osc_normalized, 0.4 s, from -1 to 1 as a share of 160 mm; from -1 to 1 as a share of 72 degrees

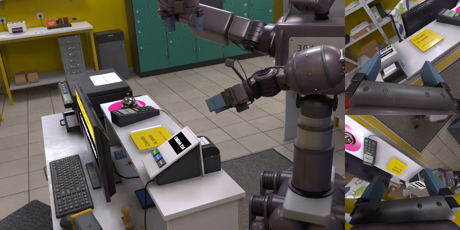R 338 -423 371, 0 0 -100, 0 100 0, 94. L 544 -255 172, 32 -87 -38, -90 -15 -42, 94. Camera 1548 104 585, -83 -42 -38, -42 91 -8

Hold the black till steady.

[0.000, 0.000, 0.000, 0.000, 0.000, 0.000, -1.00, 0.093, 0.146, -0.264, 0.010, 0.228, 0.258, -1.00]
